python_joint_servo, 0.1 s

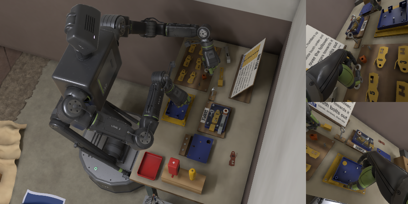R joints 58 -1 -86 98 29 -99 100, 377 124 76, -14 11 -98, 98 -12 -15, 48, tips 15 1 124, 16 84 119, 6 44 74, -10 40 66, -21 39 60. L joints 14 39 1 84 70 -79 -53, 460 361 25, -3 -4 -100, -66 75 -1, 10, tips 18 -30 106, 18 -65 107, 6 -44 65, -10 -43 57, -22 -41 52. Torso joints 442. Base. Camera 669 -725 1755, -22 42 -88, 94 33 -7
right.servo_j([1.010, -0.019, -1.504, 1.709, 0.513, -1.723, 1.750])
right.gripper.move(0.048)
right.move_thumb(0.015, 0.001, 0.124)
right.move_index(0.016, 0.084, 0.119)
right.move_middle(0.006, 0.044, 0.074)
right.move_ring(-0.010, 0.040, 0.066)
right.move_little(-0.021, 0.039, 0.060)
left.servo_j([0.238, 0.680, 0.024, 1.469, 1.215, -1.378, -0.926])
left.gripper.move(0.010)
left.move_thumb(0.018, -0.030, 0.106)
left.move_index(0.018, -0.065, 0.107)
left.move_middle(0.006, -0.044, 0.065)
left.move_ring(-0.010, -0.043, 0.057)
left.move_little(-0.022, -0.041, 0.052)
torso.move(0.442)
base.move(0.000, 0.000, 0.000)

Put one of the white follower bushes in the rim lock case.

right.servo_j([0.970, 0.030, -1.418, 1.732, 0.562, -1.671, 1.786])
right.gripper.move(0.034)
right.move_thumb(0.015, 0.012, 0.111)
right.move_index(0.017, 0.074, 0.107)
right.move_middle(0.006, 0.043, 0.074)
right.move_little(-0.021, 0.040, 0.060)
left.servo_j([0.251, 0.674, 0.054, 1.484, 1.273, -1.443, -0.792])
left.gripper.move(0.000)
left.move_thumb(0.018, -0.032, 0.105)
left.move_index(0.019, -0.062, 0.106)
left.move_middle(0.006, -0.044, 0.064)
left.move_little(-0.021, -0.041, 0.052)
